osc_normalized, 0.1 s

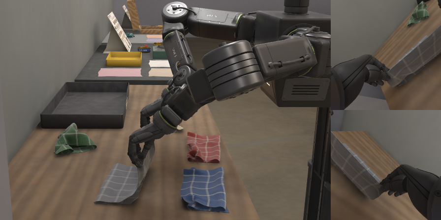R 443 -76 114, 8 -1 -100, 100 -2 8, 0, tips 14 39 105, 21 44 106, 4 40 106, -11 38 102, -23 40 92. L 465 139 114, 8 -1 -100, -98 20 -8, 0, tips 12 -42 104, 24 -43 106, 2 -44 106, -11 -38 102, -23 -40 92. Base. Camera 445 1259 570, -4 -96 -27, -100 3 1

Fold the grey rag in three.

[0.002, -0.001, -0.037, 0.005, 0.055, -0.001, 1.00, 0.000, 0.000, 0.000, 0.000, 0.000, 0.000, 0.000, 0.000, 0.000, 0.000, 0.000, 0.000, 0.000, 0.000, 0.000, -0.006, 0.003, -0.041, 0.005, 0.056, 0.002, 1.00, 0.000, 0.000, 0.000, 0.000, 0.000, 0.000, 0.000, 0.000, 0.000, 0.000, 0.000, 0.000, 0.000, 0.000, 0.000, 0.000, 0.000, 0.000]
